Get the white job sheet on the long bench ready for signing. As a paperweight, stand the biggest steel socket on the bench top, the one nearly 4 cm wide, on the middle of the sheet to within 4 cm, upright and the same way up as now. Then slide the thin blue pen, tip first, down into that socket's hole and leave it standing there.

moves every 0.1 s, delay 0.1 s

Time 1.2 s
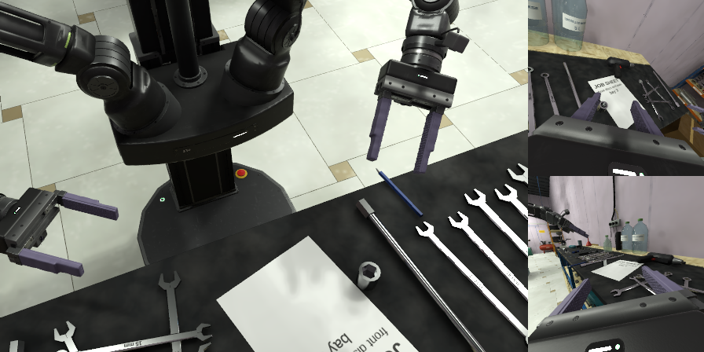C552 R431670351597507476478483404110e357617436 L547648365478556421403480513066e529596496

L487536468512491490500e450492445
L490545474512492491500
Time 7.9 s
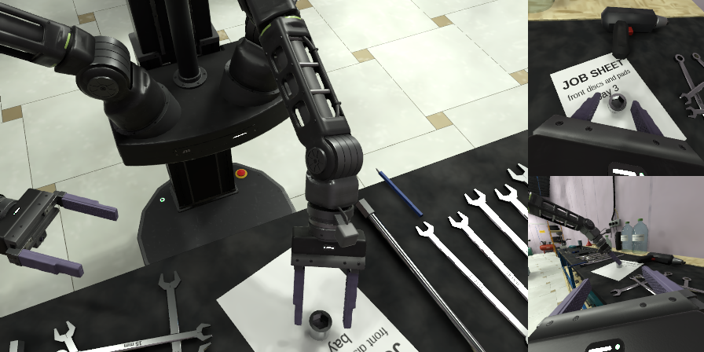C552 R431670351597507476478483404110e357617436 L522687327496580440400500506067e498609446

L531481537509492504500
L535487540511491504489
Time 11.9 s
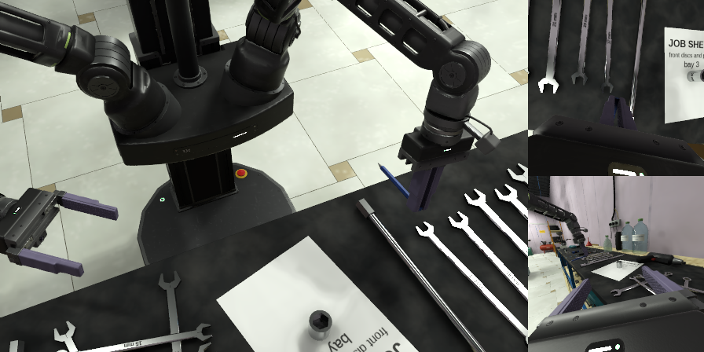C552 R431670351597507476478483404110e357617436 L565681373491594468407480467009e514602457

L479475478484509504500e505493515
L478476477483509503500e505494513
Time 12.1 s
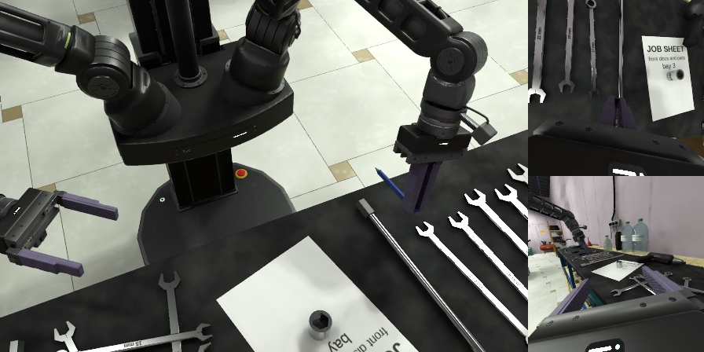C552 R431670351597507476478483404110e357617436 L560675368486590458406475477009e515601461

L476477476483509503500
L475478475483509502500
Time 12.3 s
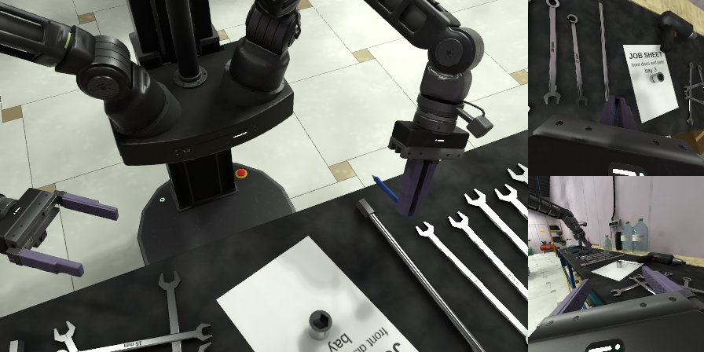C552 R431670351597507476478483404110e357617436 L555670363481583448405471487009e516599464

L475479475483508502500
L475480475483507502500
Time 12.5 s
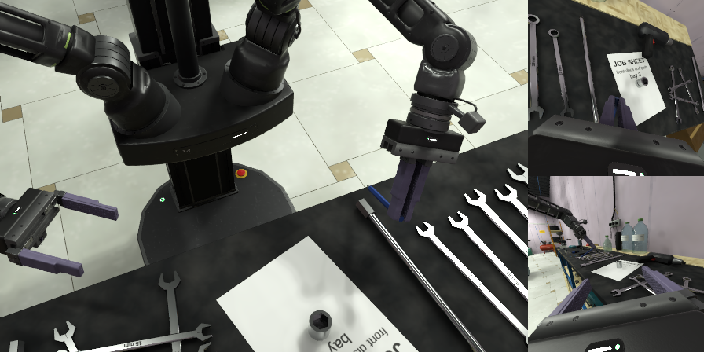C552 R431670351597507476478483404110e357617436 L550666356477576439405469497009e517599466

L475481475482507501500
L475482475482507500500
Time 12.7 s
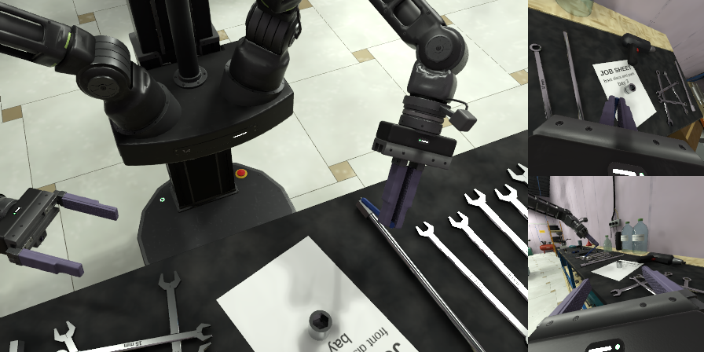C552 R431670351597507476478483404110e357617436 L544661350473567431405468507009e519598467

L476483476482506500500
L476485476481505501500
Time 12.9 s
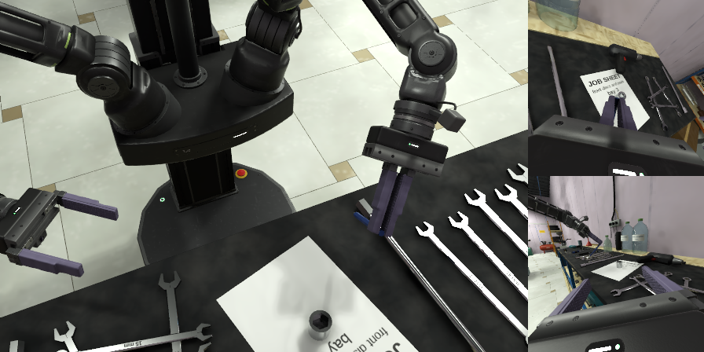C552 R431670351597507476478483404110e357617436 L539657344469558424406471516009e520598468

L476486477481505500500
L478488479481505499500
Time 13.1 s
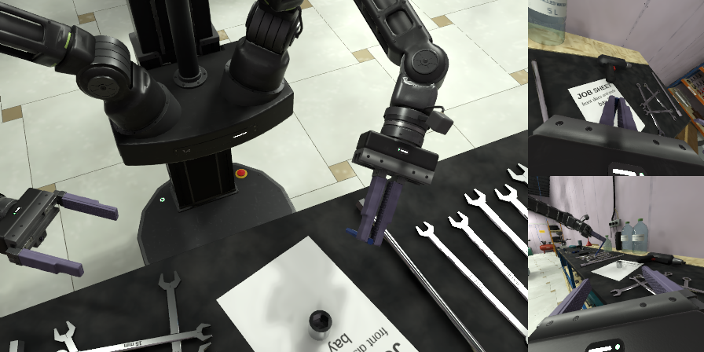C552 R431670351597507476478483404110e357617436 L534654338466546418407473524009e522599467

L480491481481505500500
L482493483481504500500e501507486
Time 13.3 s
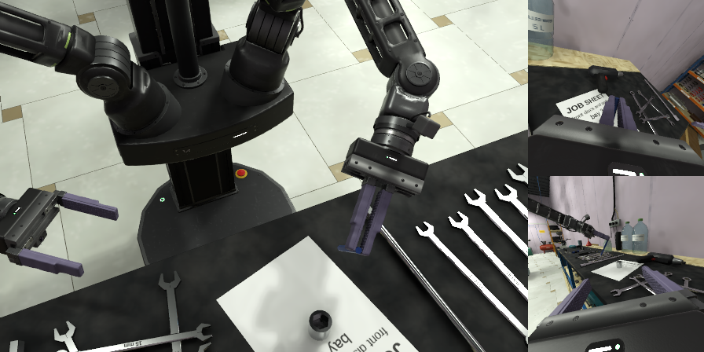C552 R431670351597507476478483404110e357617436 L529652333463535414407478531009e523600465

L484494485481503499500
L485496487481502499500
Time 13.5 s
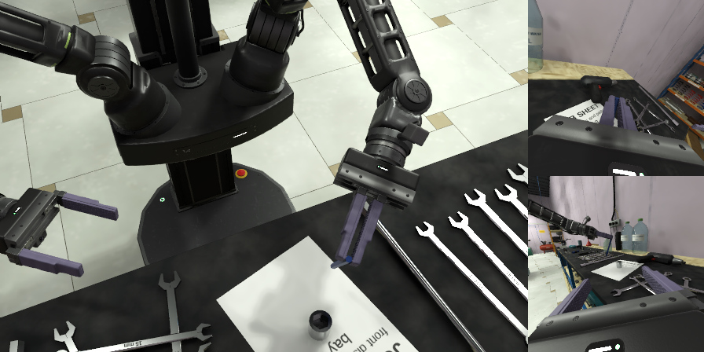C552 R431670351597507476478483404110e357617436 L525651329461523411408484536009e523602461

L490498490481501499500
L492501493482501499500
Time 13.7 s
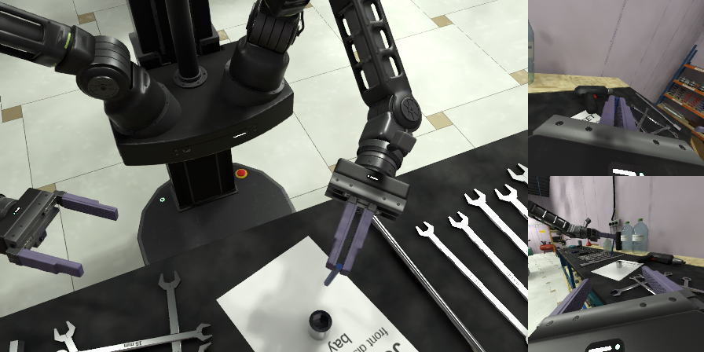C552 R431670351597507476478483404110e357617436 L522650326460511409408490539009e523604458

L495504496486501499500
L498506498490500499500
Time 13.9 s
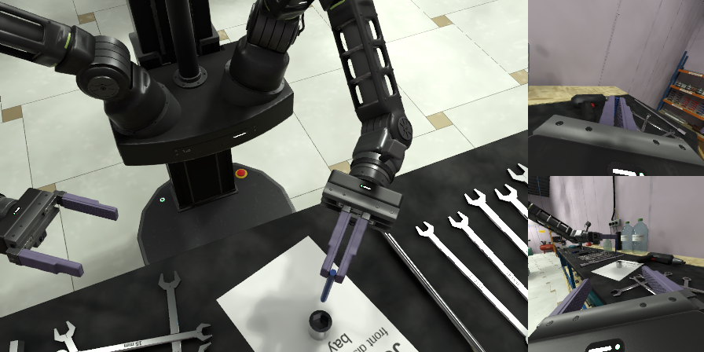C552 R431670351597507476478483404110e357617436 L520651324459500409409496541009e524607454

L500504500
hold
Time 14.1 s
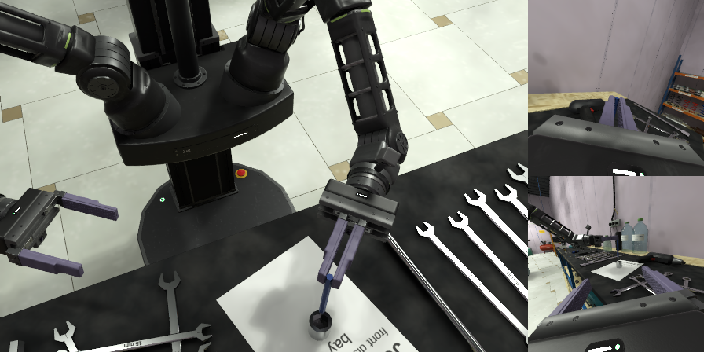C552 R431670351597507476478483404110e357617436 L520653324460495409409500540009e524608452

hold
L500509501
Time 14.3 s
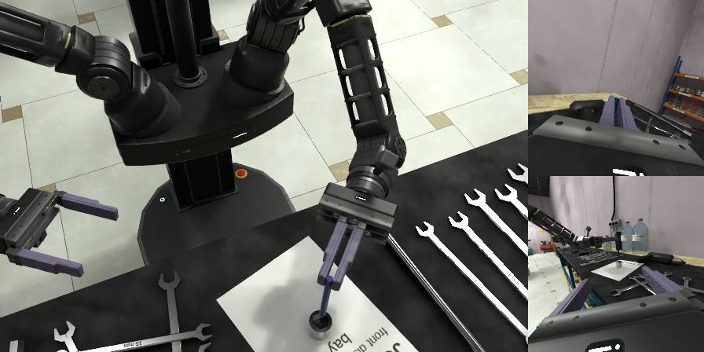C552 R431670351597507476478483404110e357617436 L520653324460495409409500540009e524608452

L500519500
L500522500
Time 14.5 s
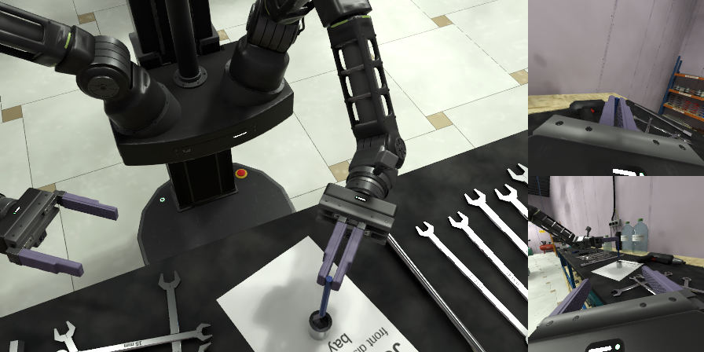C552 R431670351597507476478483404110e357617436 L520656324460495409409500540009e524610450

L501520501
L500516502
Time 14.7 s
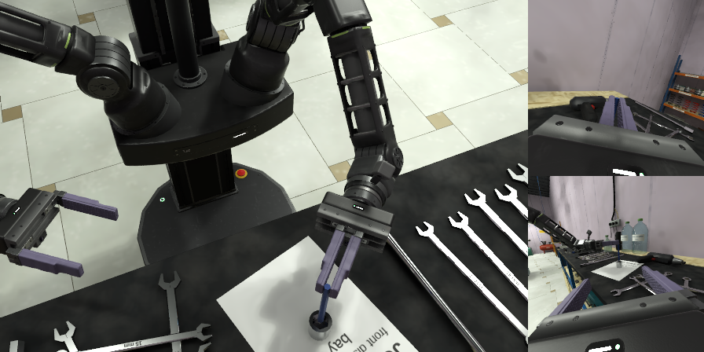C552 R431670351597507476478483404110e357617436 L520661323460495409409500540009e525612447

L500511502
hold
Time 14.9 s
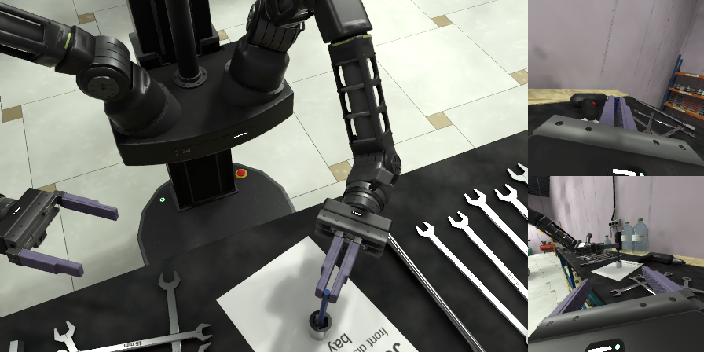C552 R431670351597507476478483404110e357617436 L520664323460495409409500540009e525613446

hold
L501499501
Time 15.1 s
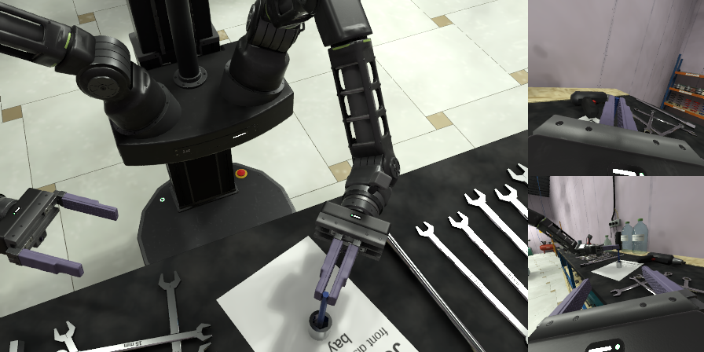C552 R431670351597507476478483404110e357617436 L520665324460495409409500540009e525613446

hold
L501499501500500500525
hold
L500499502
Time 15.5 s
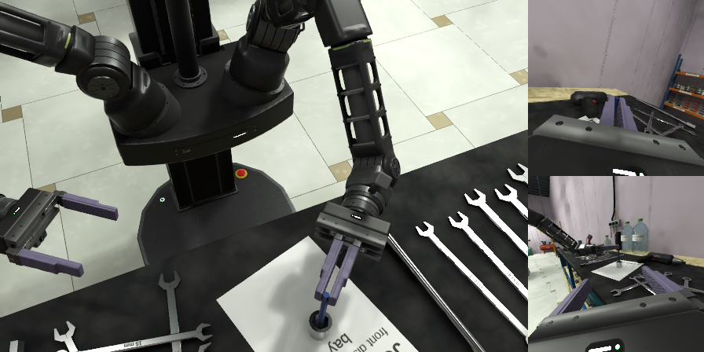C552 R431670351597507476478483404110e357617436 L520665323460495409409500540009e525614446

hold
hold
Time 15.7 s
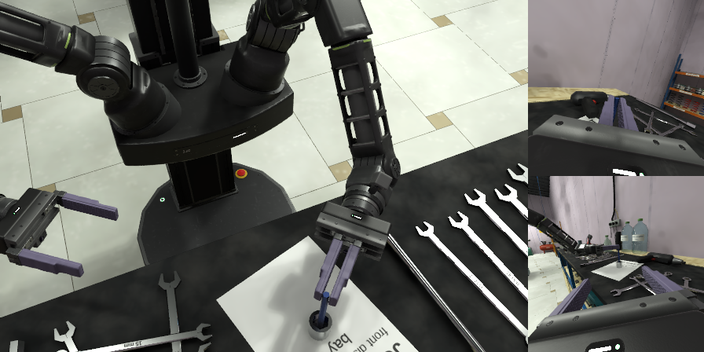C552 R431670351597507476478483404110e357617436 L520665324460495409409500540020e525613446

hold
L502498503500500500513e497499500
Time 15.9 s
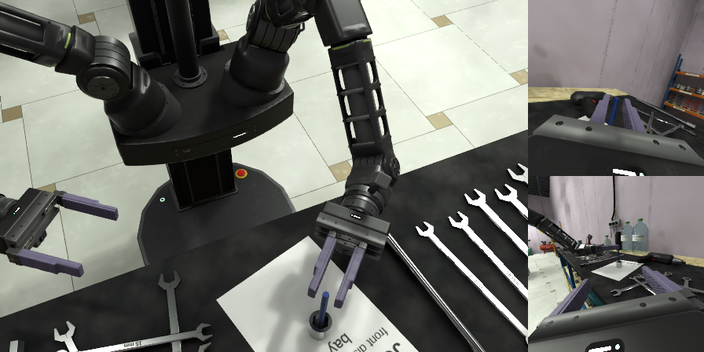C552 R431670351597507476478483404110e357617436 L520665324460495409409500540034e525613446

L506495513
L511491524500500500523
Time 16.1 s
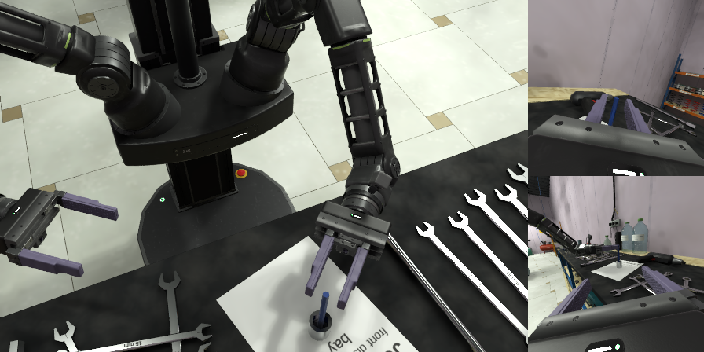C552 R431670351597507476478483404110e357617436 L520665324459495409409500541047e525612447

L517486535
L520484540
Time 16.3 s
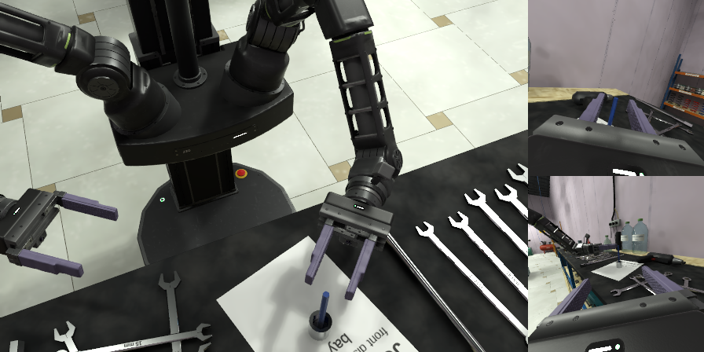C552 R431670351597507476478483404110e357617436 L523663331460495409408500540060e526608453

L517487534
L512491525
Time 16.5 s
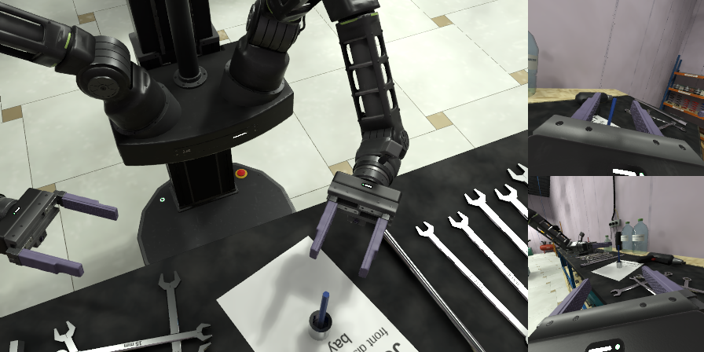C552 R431670351597507476478483404110e357617436 L527659339460495408408500540066e528605460

L506496513
L502498505
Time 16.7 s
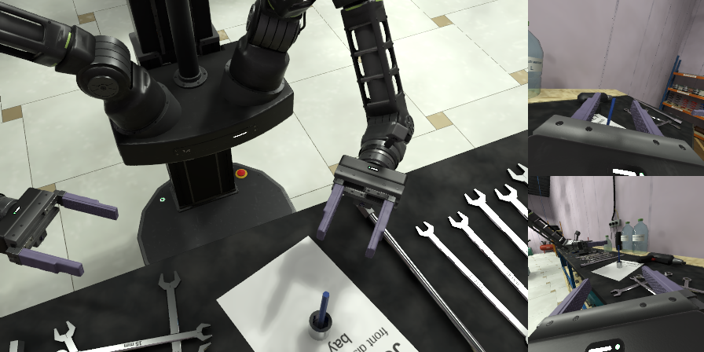C552 R431670351597507476478483404110e357617436 L529658344460495408408500540066e529604462

hold
hold
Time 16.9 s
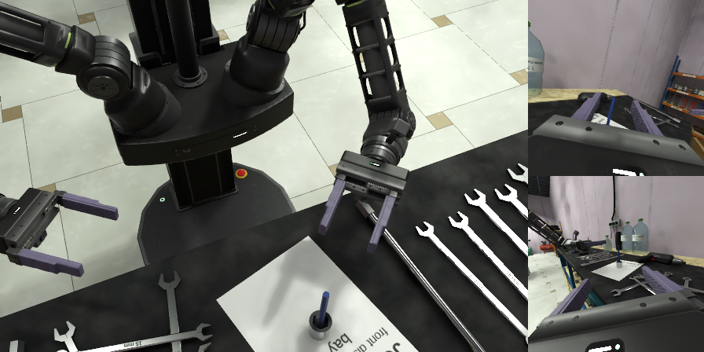C552 R431670351597507476478483404110e357617436 L529658344460495409409500540066e529604462

hold
hold
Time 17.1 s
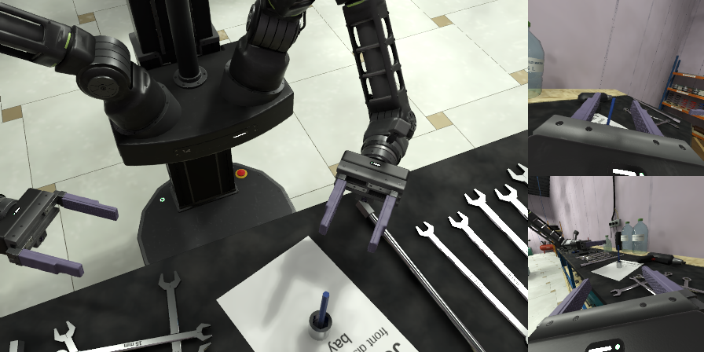C552 R431670351597507476478483404110e357617436 L529658344460495409409500540066e529604462

hold
hold
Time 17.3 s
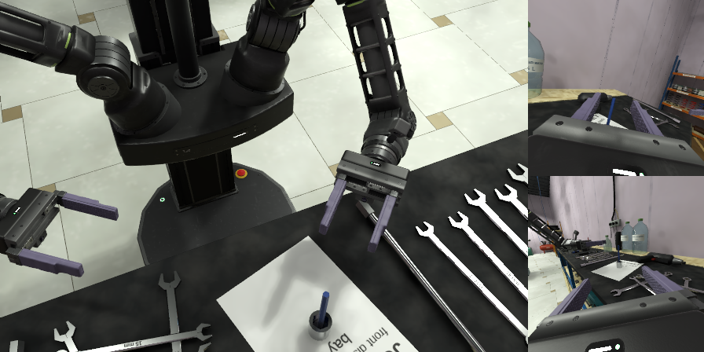C552 R431670351597507476478483404110e357617436 L529658344460495409409500540066e529604462

hold
hold
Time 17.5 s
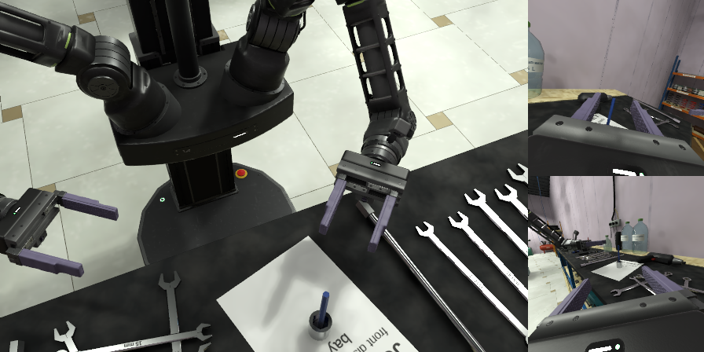C552 R431670351597507476478483404110e357617436 L529658344460495409409500540066e529604462

done
